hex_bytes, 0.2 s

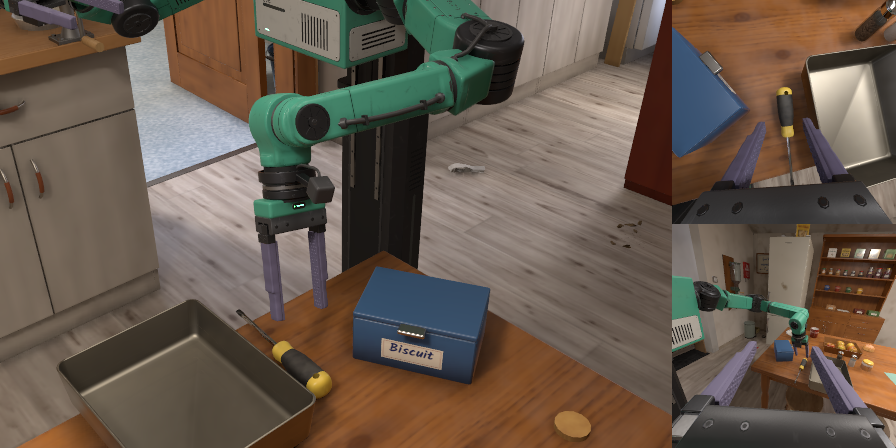R -349 293 1050, 86 10 -50, -50 0 -87, 80. L -46 568 728, 8 93 -36, -80 -15 -58, 54. Camera 663, 0 53 85, 100 0 0

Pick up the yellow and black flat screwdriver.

8008008008008008000007F980180E800800800533
